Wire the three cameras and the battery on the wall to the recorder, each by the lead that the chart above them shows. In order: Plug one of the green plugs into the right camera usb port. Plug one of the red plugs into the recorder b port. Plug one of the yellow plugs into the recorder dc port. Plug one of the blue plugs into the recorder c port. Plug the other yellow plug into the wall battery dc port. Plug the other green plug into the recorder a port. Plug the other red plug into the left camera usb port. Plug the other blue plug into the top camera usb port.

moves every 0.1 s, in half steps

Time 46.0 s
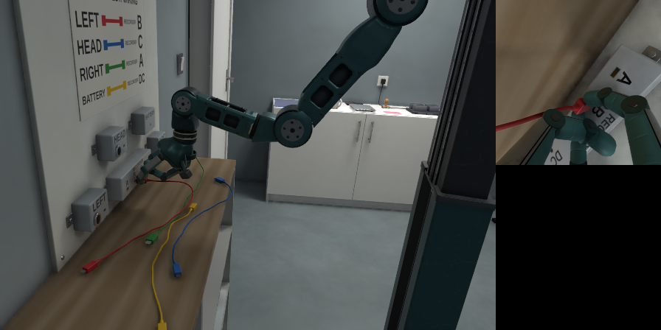C519 R442596480431572500428431498025t500530606i514508649m486508649e533552471

hold
Rt500500501
Rt500500501
hold
hold
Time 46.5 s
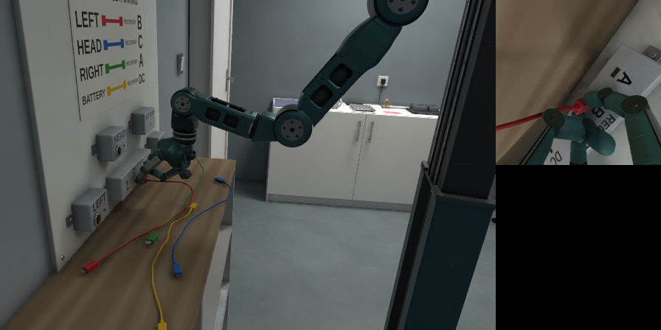C519 R442596480431572500428431498024t500529607i514508648m486508649e532551471

R475502500
R471504499
R468504500
R471504499
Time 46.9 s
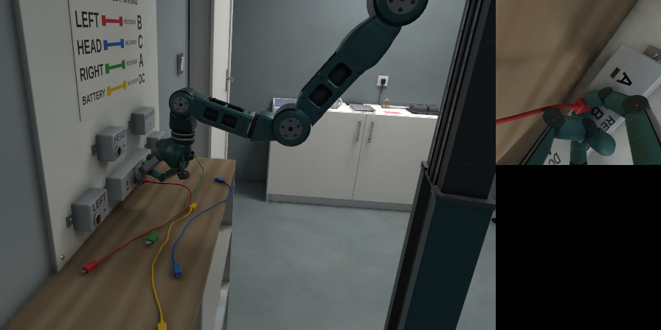C519 R441596480431572500428431498025t500529607i515509649m486508648e531551471

R473502500499500502500
hold
hold
hold
R481500500
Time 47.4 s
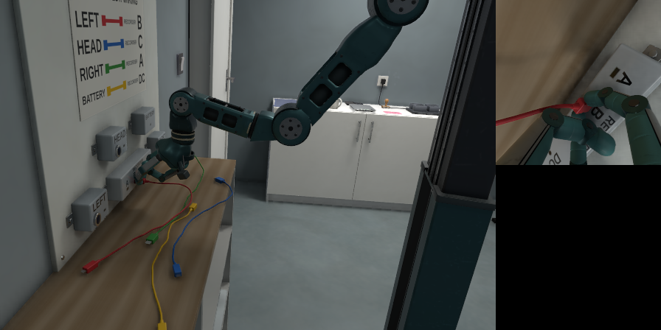C519 R441596480431572500428431499024t500529607i515509649m486508648e531551471

R487500500
R496500501
R502500501
R502500501
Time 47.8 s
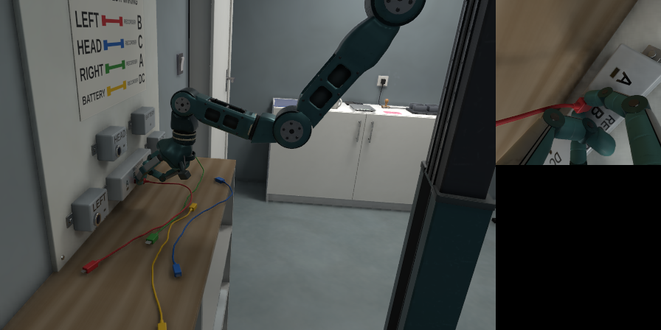C519 R441596480430571500429430498025t500529607i515509649m486508649e533552471

hold
hold
Ri502501499m498501499
Ri507504498m493504498
Ri507504498m493504498
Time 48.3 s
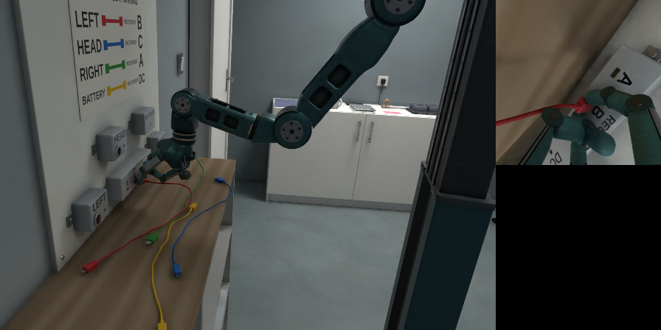C519 R441596480430572500429430498030t500529607i518511648m483510648e533552471

Ri507504498m493504498
Ri507504502m491505502
Ri503502504m495503504
Ri500500503m499500503
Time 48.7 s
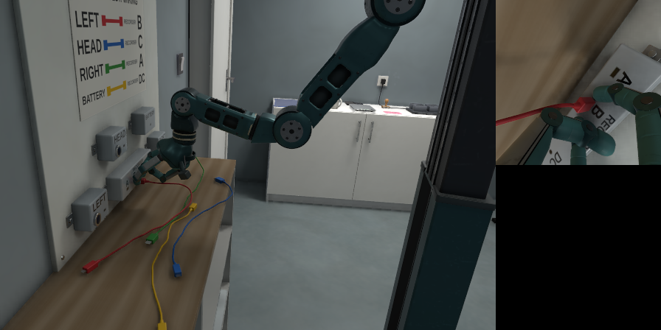C519 R441596480430572500428430498042t500529607i526515650m475515650e533552471

Ri499499503m501499503
Rm501499502
hold
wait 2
R509480499501502503500
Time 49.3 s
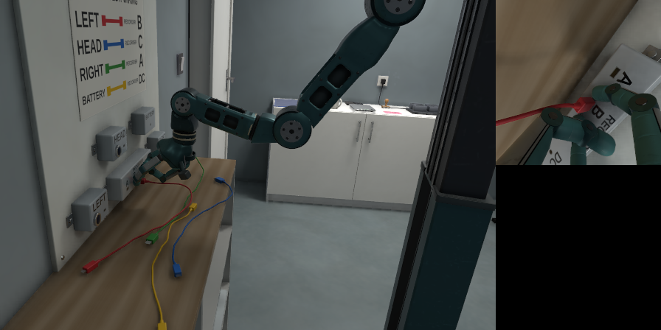C519 R441596480430572500428430498040t500529607i524514652m476514652e533552471

R516464495501508504500
R521462492500520506500
R521474492498530506500
R521482492499536504500
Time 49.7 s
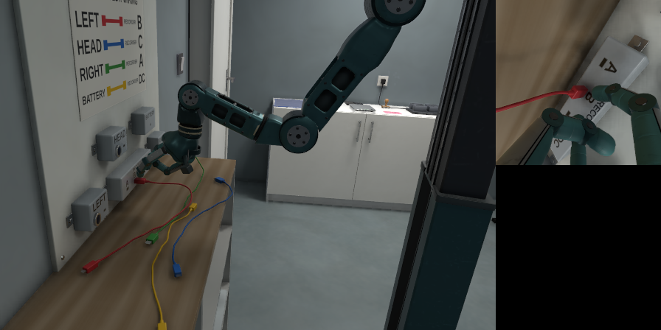C519 R444590480428569507431428505040t500529607i524514652m476514652e537554469

R522486490499538504500
R523488488497538503500
R523492486497538503500
R525494487497538503500
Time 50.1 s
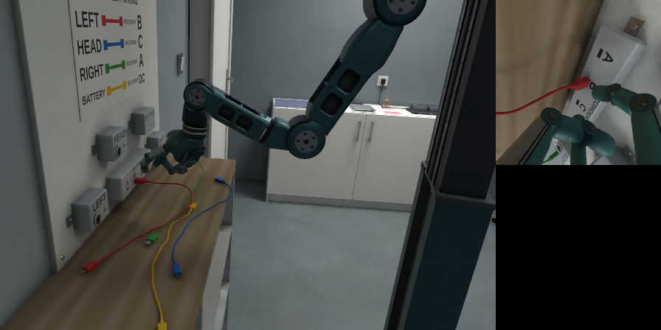C519 R450587478431568527438426526040t500529607i524514652m476514652e541556465

R525494487497538503500
R525496487495538503500
R525496487496536501500
R524498489496536501500
